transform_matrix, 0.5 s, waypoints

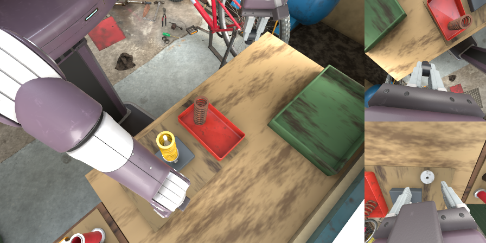R 558 -150 116, -2 0 -100, 1 -100 0, 78. L 495 321 297, -1 0 -100, -85 -53 1, 20. Base. Camera 620 -158 721, -27 31 -91, 81 59 -4
right matrix: 1.000 0.005 -0.016 0.558 0.005 -1.000 -0.001 -0.150 -0.016 0.001 -1.000 0.116; gripper: 0.078
left matrix: 0.534 -0.846 -0.007 0.495 -0.846 -0.534 -0.003 0.321 -0.001 0.008 -1.000 0.297; gripper: 0.020
base: 0.000 0.000 0.000

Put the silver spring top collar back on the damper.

right matrix: 1.000 0.005 -0.007 0.555 0.005 -1.000 -0.004 -0.158 -0.007 0.004 -1.000 0.039
left matrix: 0.534 -0.846 -0.008 0.495 -0.846 -0.533 -0.003 0.321 -0.002 0.009 -1.000 0.297; gripper: 0.000
